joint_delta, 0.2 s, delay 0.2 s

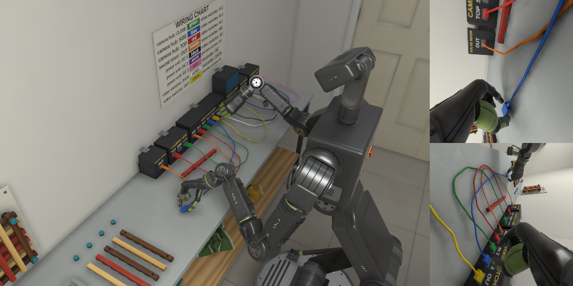R joints 36 22 -2 87 59 -85 -96, 601 -238 949, 65 0 -76, -3 100 -3, 15, tips 15 26 124, 16 68 125, 6 43 74, -10 40 66, -21 39 60. L joints 15 17 -26 112 -24 -89 -1, 486 262 857, 9 66 -74, -99 14 0, 16, tips 15 -25 124, 15 -69 125, 7 -44 74, -10 -40 66, -22 -39 60. Torso joints 432. Base. Camera -106 1000 1911, 41 -67 -62, -86 -51 -1

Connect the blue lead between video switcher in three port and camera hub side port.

R501500500499500500500501t500500500i500500500m500500500r500500500l500500500 L494501497492496513507499t500498500i500503500m500500500r500500500l500500500 B500500500
